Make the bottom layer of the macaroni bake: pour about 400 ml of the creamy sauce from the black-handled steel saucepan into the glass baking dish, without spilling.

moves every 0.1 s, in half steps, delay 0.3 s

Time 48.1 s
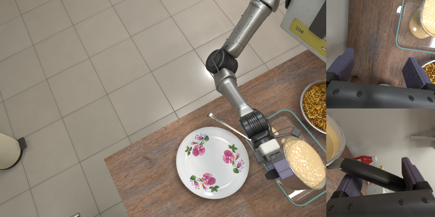C568 R568720273539504408495400493075e532748389 L648725267475593472454514588094e735674310

R502492499503500493500e503502501
Re502500499
R502492499e502500499
Re504504499
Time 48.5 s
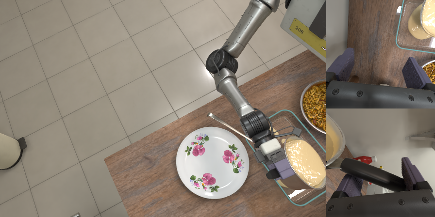C568 R568719273539505408495400493075e532748389 L648725267475593472454514588094e735674310

R502492499503500493500e504504499
Re503502501
R502492499e503502501
R500494500502500492500e503504501
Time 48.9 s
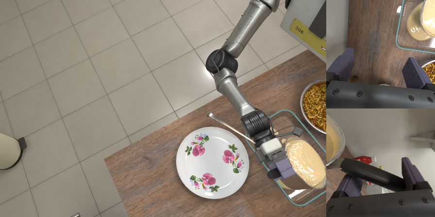C568 R568719273539505408496400493075e532747389 L648725267475593472454514588094e735674310

R500494500e503504501
R502494499503500493500e503502501
Re503500498
R501494497503500493500e503502498
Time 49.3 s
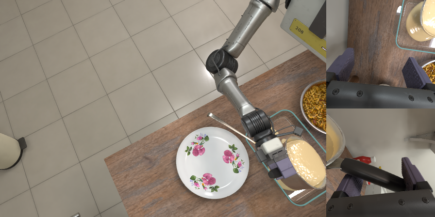C568 R569719273539504408497400494075e532747389 L648725267475593472454514588094e735674310

Re504504499
R500492500e504502499
Re503502501
R502494499503500493500e502502499
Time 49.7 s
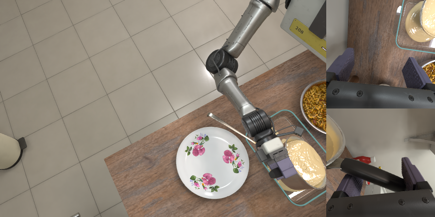C568 R569718273539505408498400494075e532747389 L648725267475593472454514588094e735674310

Re503504501
Re504502499
Re503502501
R502494499e502502499
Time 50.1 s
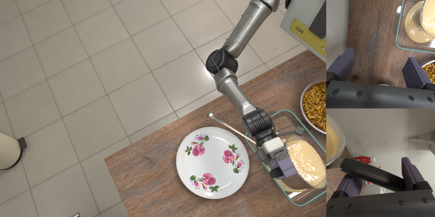C568 R569718273539505408499400494075e532747389 L648725267475593473454514588094e735674310

Re503502498
Re504502499
R499494498501500494500e503502501
Re503504501
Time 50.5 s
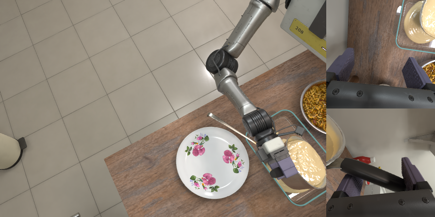C568 R570718274539505408499400494075e532747389 L648725267475593473454514588094e735674310

Re503504501
Re502500499
R502494499e502500499
Re504504499
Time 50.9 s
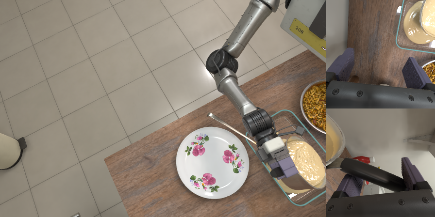C568 R570718274539505408500400495075e532747389 L648725267475593472454514588094e735674310

Re504504499
R499494498e502500499
Re502502499
Re504504499
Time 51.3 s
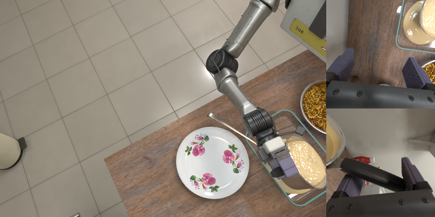C568 R570718274539505408499400495075e532747389 L648725267475593472454514588094e735674310

Re504502499
R495498496503500491500e503502501
R488506493505500487500e501504502
R482514491508500480500e501506502
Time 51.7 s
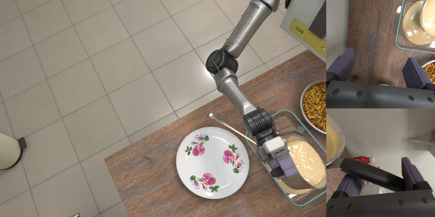C568 R570718274539505408499400495075e532747389 L648725267475593472454514588094e735674310

R475522488509500474500e502506503
R468532485511500470500e503508505
R463538484513500467500e507512503
R463546484515500465500e511518502
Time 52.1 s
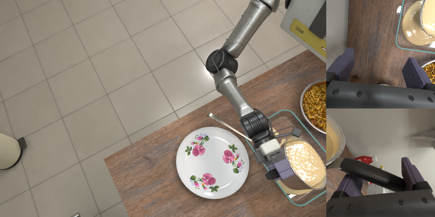C568 R567721272539504408492401492075e532748389 L648725267475593472454514588094e735674310

R464548483516500463500e517520500
R468550485518500459500e522522497
R474550486517500457500
R480546489516500460500
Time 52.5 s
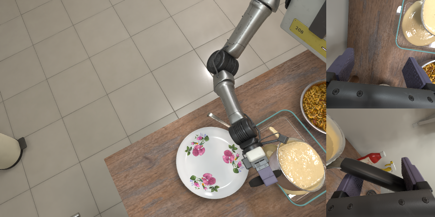C568 R560729270540504408476404485074e533750390 L648725267475593472454514588094e735674310

R484542491516500463500
R488536493513500467500
R491530494511502470500
R497520495510502476500
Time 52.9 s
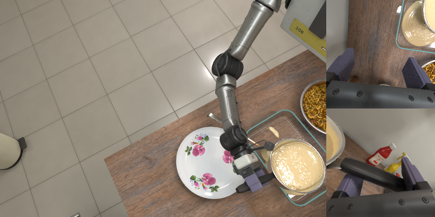C568 R554742267542504409452416475074e538755389 L648725267475593472454514588094e735674310

R498510497508500480500
R498502497506500484500
hold
hold
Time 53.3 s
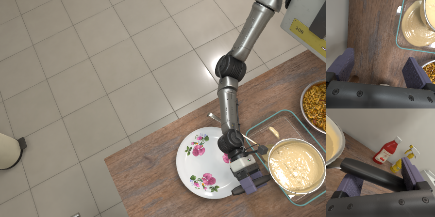C568 R553748267541503409442424471074e542758389 L648725267475593472454514588094e735674310

hold
hold
hold
hold
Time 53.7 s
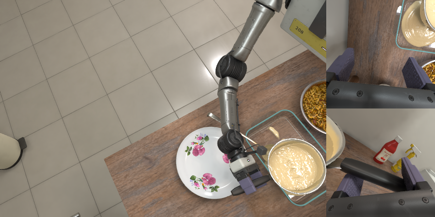C568 R553749266541503409441425470074e542758389 L648725267475593472454514588094e735674310

hold
hold
R499496498
hold
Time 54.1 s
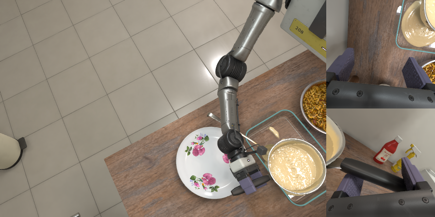C568 R553749266541503409441425470074e542758389 L648725267475593472454514588094e735674310

hold
hold
hold
hold
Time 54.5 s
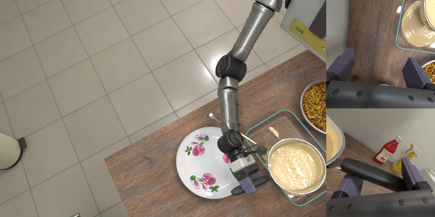C568 R553749267541503409441425470074e542758389 L648725267475593472454514588094e735674310

hold
hold
hold
hold
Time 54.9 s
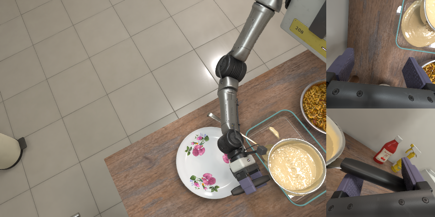C568 R553749267541503409441425470074e542758389 L648725267475593472454514588094e735674310

hold
hold
hold
hold
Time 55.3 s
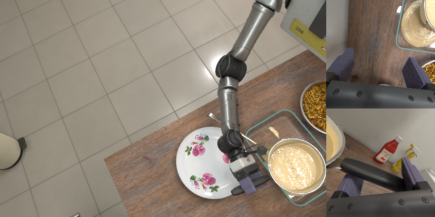C568 R553749267541503409441425470074e542758389 L648725267475593472454514588094e735674310

hold
hold
hold
hold
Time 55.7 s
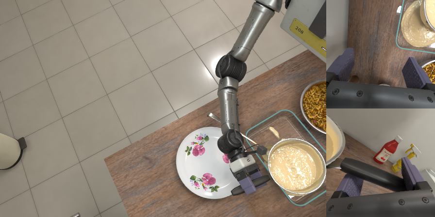C568 R553749267541503409441425470074e542758389 L648725267475593472454514588094e735674310

hold
hold
hold
hold
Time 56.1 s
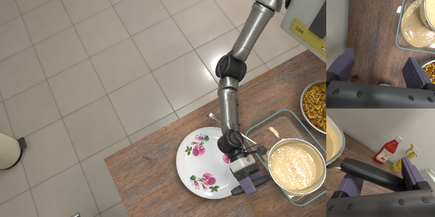C568 R553749267541503409441425470074e542758389 L648725267475593472454514588094e735674310

hold
hold
hold
hold
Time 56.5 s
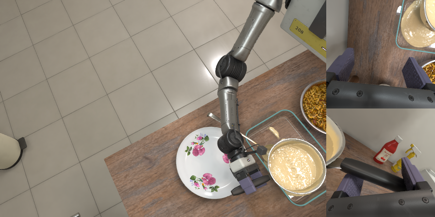C568 R553749267541503409441425470074e542758389 L648725267475593472454514588094e735674310

hold
hold
hold
hold
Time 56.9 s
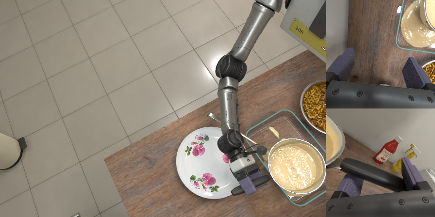C568 R553749267541503409441425470074e542758389 L648725267475593472454514588094e735674310

hold
hold
hold
hold
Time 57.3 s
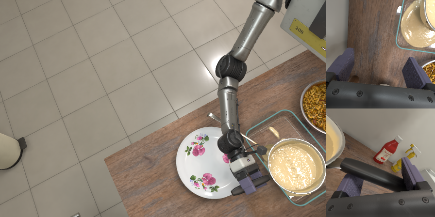C568 R553749267541503409441425470074e542758389 L648725267475593472454514588094e735674310

hold
hold
hold
hold
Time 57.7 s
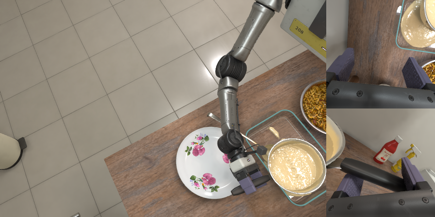C568 R553749267541503409441425470074e542758389 L648725267475593472454514588094e735674310

hold
hold
R499498498
R499498498505500487500
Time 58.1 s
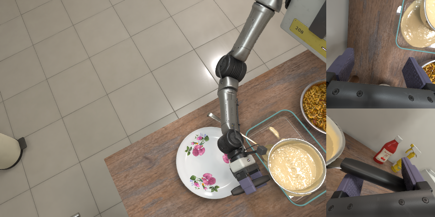C568 R553749267541503409441425470074e542758389 L648725267475593472454514588094e735674310

hold
hold
R498496497
R498498497
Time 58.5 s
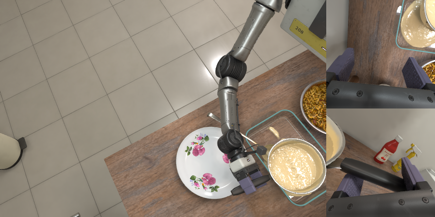C568 R553749267542503409440426470074e542759389 L648725267475593472454514588094e735674310

hold
hold
R501496497505500487500
R501498497
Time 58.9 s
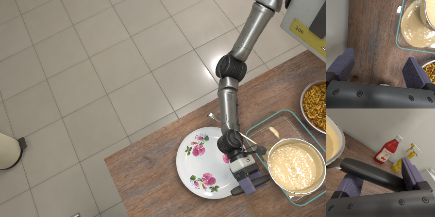C568 R553750267542503409440426470074e542758389 L648725267475593472454514588094e735674310

hold
hold
R499496498
hold
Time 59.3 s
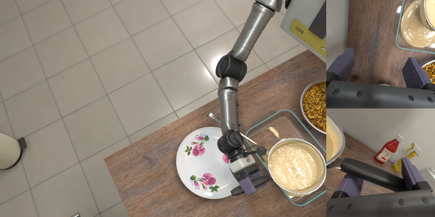C568 R553750266542503409440426470074e542758389 L648725267475593472454514588094e735674310

R499498498505500487500
hold
hold
R498498497504500488500
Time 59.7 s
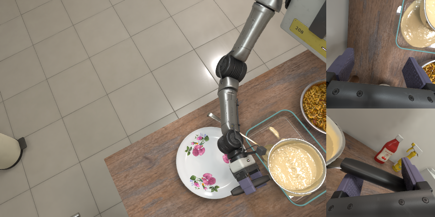C568 R553750267542503409440426470074e542759389 L648725267475593472454514588094e735674310

hold
hold
R499496498
R499498498505500487500
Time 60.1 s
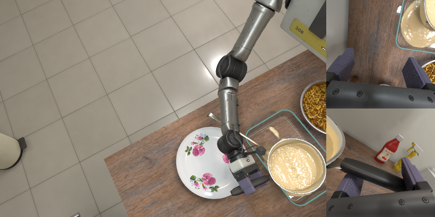C568 R553751267542503409439427469074e543759389 L648725267475593472454514588094e735674310

hold
hold
hold
R499498498
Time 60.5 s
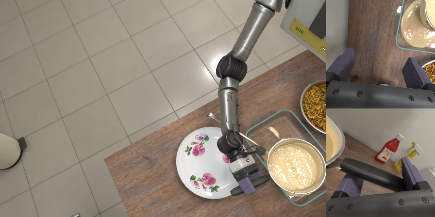C568 R553751267542503409438428469074e543759389 L648725267475593472454514588094e735674310

hold
R499498498505500487500
hold
R499498496
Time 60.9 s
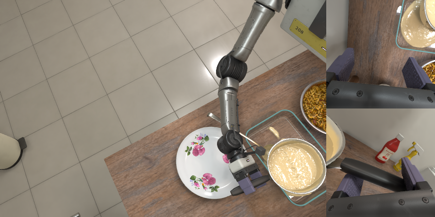C568 R553751267542503409438428469074e543759389 L648725267475593472454514588094e735674310

R499498496504500488500
R499498498
hold
R499498498505500487500
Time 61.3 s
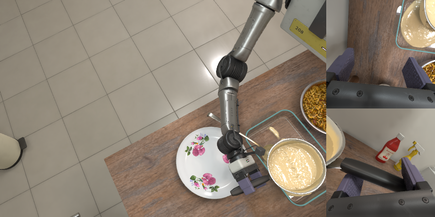C568 R553752267542503409438428469074e543759389 L648725267475593472454514588094e735674310

hold
hold
R499498498
R496498498
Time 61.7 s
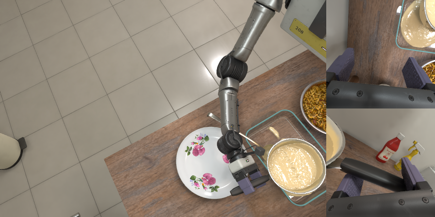C568 R553752267542503409437429469074e543759389 L648725267475593472454514588094e735674310

R488496501
R478494503504502488500
R460494505505506489500
R445494508505508489500
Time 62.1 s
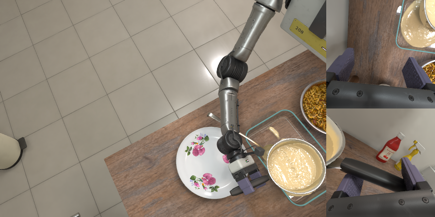C568 R552753267542503409437429469074e543760389 L648725267475593472454514588094e735674310

R430492514503508491500
R419492516503508491500
R412492517505510489500
R409492516504512488500
